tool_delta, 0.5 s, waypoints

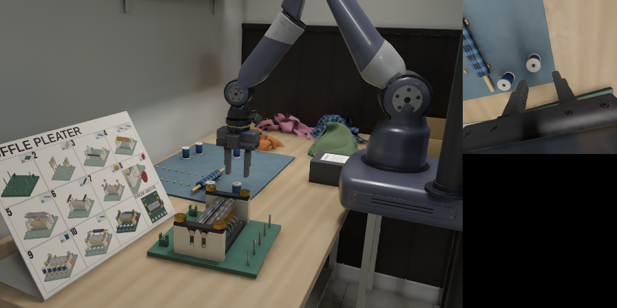R 25 415 1134, 0 100 0, 93 0 -37, 43. Base. Camera 510, 1 31 95, 100 -2 0

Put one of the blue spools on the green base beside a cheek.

R517493520500500501500 B500500500
